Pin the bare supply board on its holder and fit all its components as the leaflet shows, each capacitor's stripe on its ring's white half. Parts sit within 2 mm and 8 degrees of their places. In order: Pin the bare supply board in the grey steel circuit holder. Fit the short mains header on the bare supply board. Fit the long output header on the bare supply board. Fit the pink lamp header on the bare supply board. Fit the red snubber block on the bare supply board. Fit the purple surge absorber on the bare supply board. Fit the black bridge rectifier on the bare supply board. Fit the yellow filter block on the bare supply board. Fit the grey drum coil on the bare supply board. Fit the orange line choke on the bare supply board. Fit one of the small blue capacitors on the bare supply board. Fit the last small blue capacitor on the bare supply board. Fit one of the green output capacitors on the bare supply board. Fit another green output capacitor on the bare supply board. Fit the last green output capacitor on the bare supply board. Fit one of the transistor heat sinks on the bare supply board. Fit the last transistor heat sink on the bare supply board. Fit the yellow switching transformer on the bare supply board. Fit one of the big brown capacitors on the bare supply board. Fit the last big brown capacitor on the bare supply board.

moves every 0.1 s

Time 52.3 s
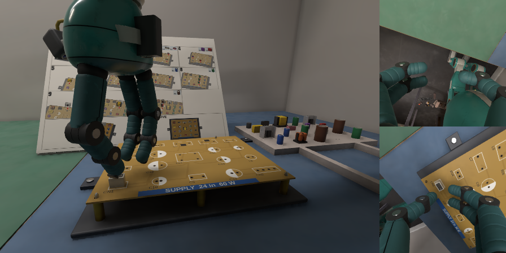C515 R485517291500600501525499597017t500482646i512517647m488516646e557450312 L412484251500600500589500546043t500531630i512471630m488471631e377427185 E489515

R542494527500494500500e549497497
R547499529500494500500e552498493
R548501529500494499500e552500490
R548501530500494499500e551499486
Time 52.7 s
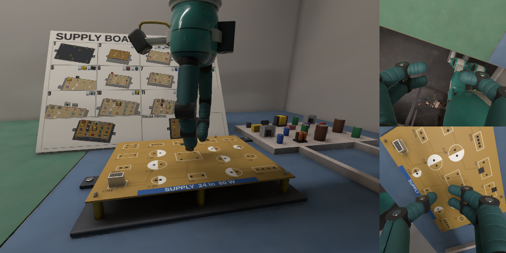C515 R504515304499600500516500599017t500483646i512517647m488516646e579449310 L412484251500600500589500546043t500531630i512471630m488471631e377427184 E489515

R548500530500494499500
R548500530500494499500
R549501529500493500500
R549500529501493500500
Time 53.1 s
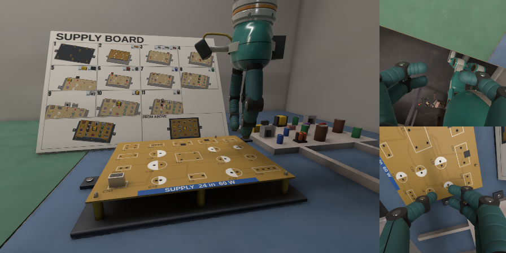C515 R523515315500600500508500600017t500483646i512517647m488516646e599450301 L412484251500600500589500546043t500531630i512471630m488471631e377427184 E489515

R548500529501494499500
R548500530500494499500e527497479
R548500530500494500500e522498481
R547500529500493500500e519500483
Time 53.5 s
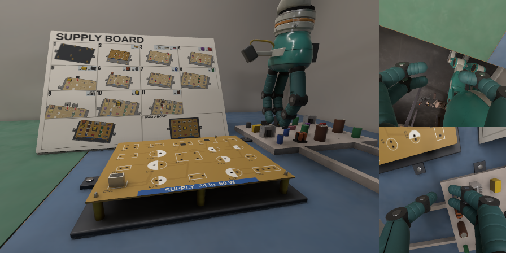C515 R547515330499600500497500600017t500483646i512517647m488516646e612450292 L412484251500600500589500546043t500531630i512471630m488471631e377427184 E489515

R548500529500493499500e515498485
R548500530501494499500
R548500530501494499500
R547501528500494499500
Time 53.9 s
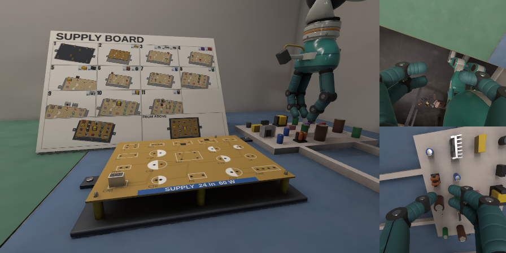C515 R568515343500600500487500599017t500483646i512517647m488516646e617450287 L412484251500600500589500546043t500531630i512471630m488471631e377427185 E489515

R544503527500494500500
R538506524501494500500
R525512515
R511515507
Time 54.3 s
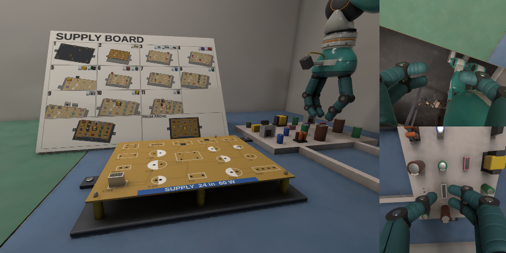C515 R584518353499600500480500598017t500483646i512517647m488516646e618452286 L412484251500600500589500546043t500531630i512471630m488471631e377427184 E489515

R503511502500499499500
hold
R500500500
hold
R500501500
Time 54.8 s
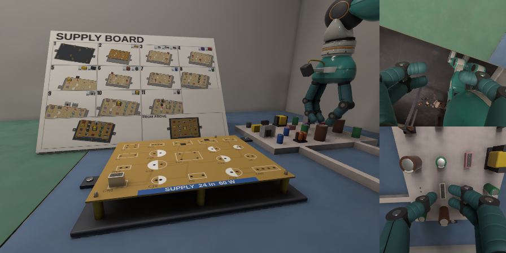C515 R585521354500600500479500598017t500483646i512517647m488516646e618453287 L412484251500600500589500546043t500531630i512471630m488471631e377427185 E489515

R500505500
R500510500
R500512500
R501512500
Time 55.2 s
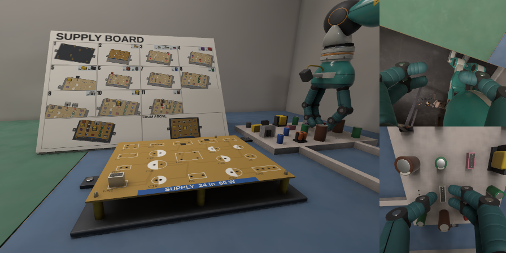C515 R585525354500600500479500598017t500483646i512517647m488516646e618454287 L412484251500600500589500546043t500531630i512471630m488471631e377427185 E489515

R500507500
hold
hold
hold
Rt500506499i500495500m500496500
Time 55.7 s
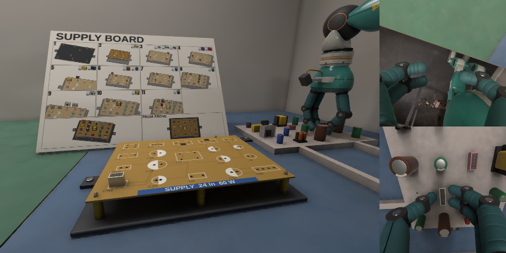C515 R585527354500600500479500598017t500483646i512517647m488516646e618455287 L412484251500600500589500546043t500531630i512471630m488471631e377427185 E489515

hold
Rt500506499i500495500m500495500
Rt500505500i500495500m500495500
Rt500499500i500499500m500499500
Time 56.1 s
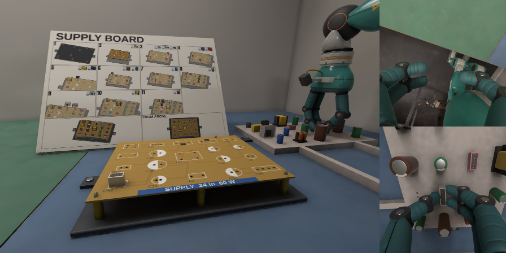C515 R585527354500600500479500598007t500488646i512512647m488512647e618455287 L412484251500600500589500546043t500531630i512471630m488471631e377427185 E489515

Rt500504498i500497498m500498498
Rt500508496i500494497m500495497
Rt500511495i500492497m500493497
R500495500
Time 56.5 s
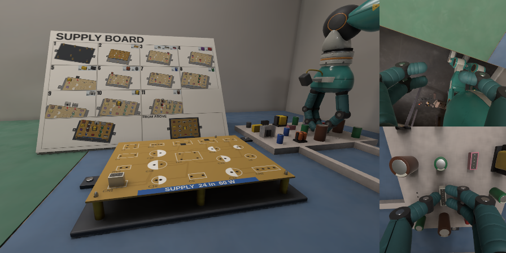C515 R585526354500600500479500598005t500489645i512511646m488512646e618455287 L412484251500600500589500546043t500531630i512471630m488471631e377427185 E489515

R500486500
R497477497
R492470492
R481474482e503487493
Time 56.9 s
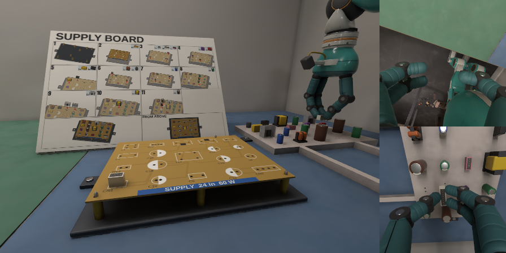C515 R583516351500600501479499598005t500489645i512511646m488512646e619452286 L412484251500600500589500546043t500531630i512471630m488471631e377427185 E489515

R467487471e503488493
R460497464
R458500462
R457500461
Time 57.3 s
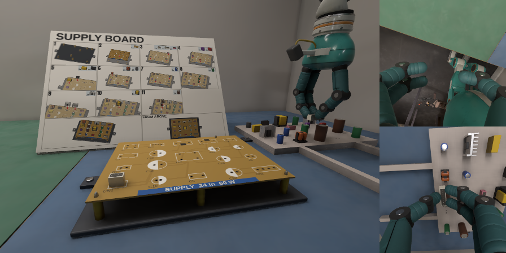C515 R565514335501600501479499598005t500489645i512511646m488512646e620448283 L412484251500600500589500546043t500531630i512471630m488471631e377427185 E489515

R457500462
R457500462
R457500462
R457500461e485498516
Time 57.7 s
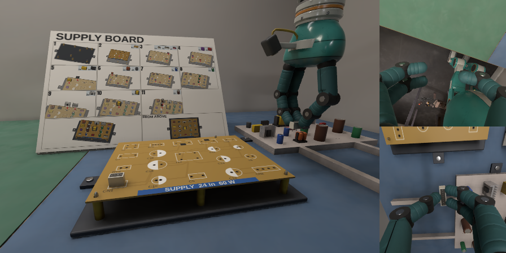C515 R546514318500600501479499598005t500489645i512511646m488512646e616448288 L412484251500600500589500546043t500531630i512471630m488471631e377427185 E489515

R458500461e479496519
R459501463
R461504466
R470508474
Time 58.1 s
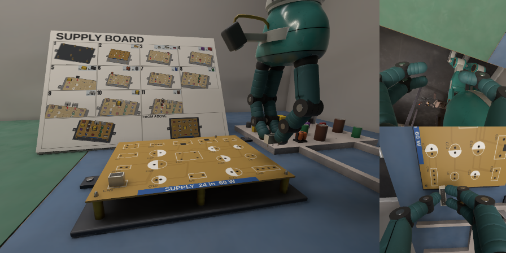C515 R529515302501600501479499598005t500489645i512511646m488512646e605448297 L412484251500600500589500546043t500531630i512471630m488471631e377427185 E489515

R484514485
R494514494
R499507499
R500502500500500501500
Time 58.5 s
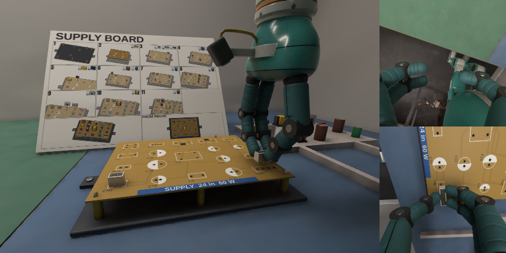C515 R526519299500600500479500598005t500489645i512511646m488512646e600451301 L412484251500600500589500546043t500531630i512471630m488471631e377427185 E489515

hold
hold
R500501499500502500500
R499501498500503500500
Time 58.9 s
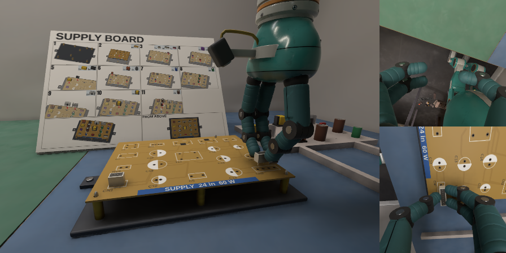C515 R526520299500600500481500598005t500489645i512511646m488512646e601451301 L412484251500600500589500546043t500531630i512471630m488471631e377427185 E489515

R499502498
R500502499
R500502500
R500503500
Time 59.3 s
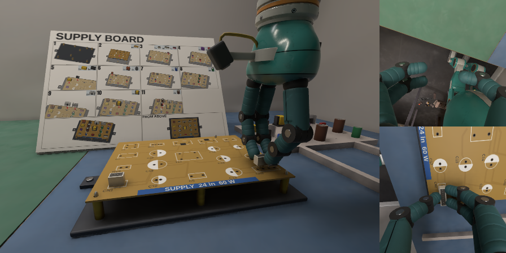C515 R526520299500600500482500598005t500489645i512511646m488512646e601451301 L412484251500600500589500546043t500531630i512471630m488471631e377427185 E489515

R500505500
R500505500
R500503500
hold
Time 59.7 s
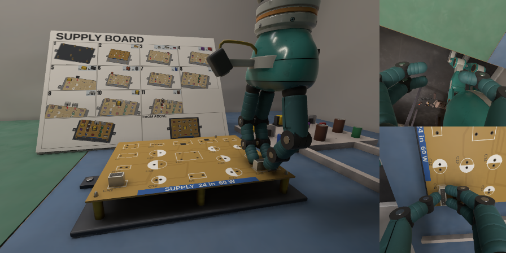C515 R526522299500600500482500598005t500489645i512511646m488512646e600452301 L412484251500600500589500546043t500531630i512471630m488471631e377427185 E489515

hold
Rt500507497i500494497m500495498
Rt500502499i500498499m500498499
Rt500499500i500501500m500501500
Rt500498500i500502500m500502500
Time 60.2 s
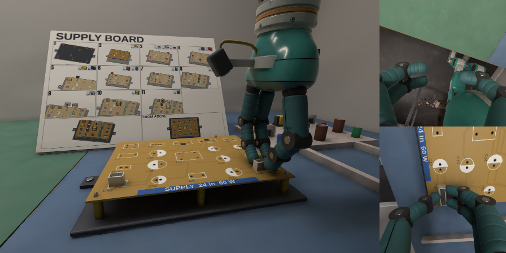C515 R526522299500600500482500598008t500488645i512512646m488513646e600452301 L412484251500600500589500546043t500531630i512471630m488471631e377427185 E489515

Rt500497500i500503500m500504500
Rt500496500i500504500m500505500
Rt500492500i500508500m500507500
hold
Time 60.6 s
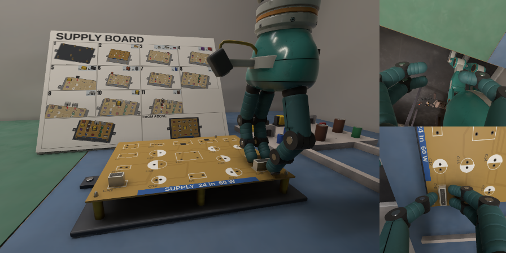C515 R526522299500600500482500598019t500482645i512518646m488518646e600452301 L412484251500600500589500546043t500531630i512471630m488471631e377427185 E489515

hold
hold
R500499500t500499500
R501492501500501500500
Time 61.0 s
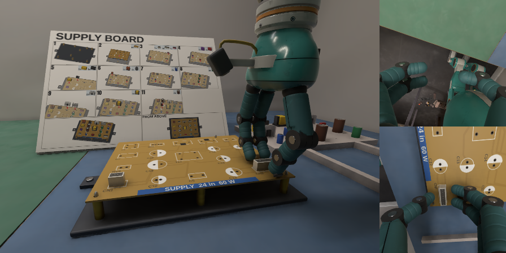C515 R526522298500600500482500598025t500478645i512521646m488521646e601452301 L412484251500600500589500546043t500531630i512471630m488471631e377427185 E489515

R503485505500504500500
R511485516500514500500
R520488528500524500500e517491486
R526494535500531500500e518493485
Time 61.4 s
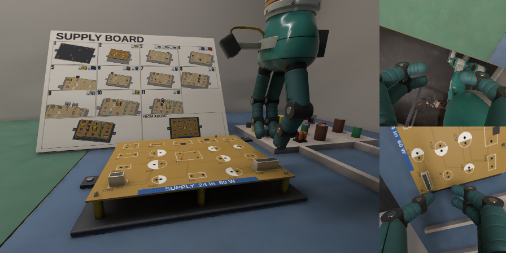C515 R532516308500600500509500600025t500478645i512521646m488521646e605449297 L412484251500600500589500546043t500531630i512471630m488471631e377427185 E489515

R528499538500534500500
R529502539500534500500
R529502540500534500500
R529501540500534500500
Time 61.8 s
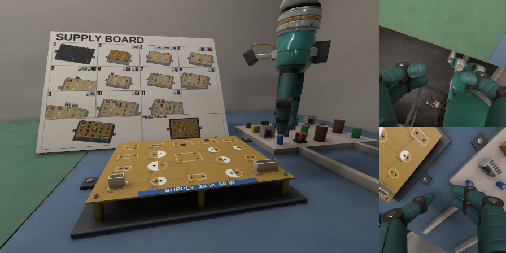C515 R545517325500600500558501582025t500478645i512521646m488521646e611449292 L412484251500600500589500546043t500531630i512471630m488471631e377427185 E489515

R529501539500535500500
R528501539501534500500
R528501539501534499500e498498501
R528502539500534499500
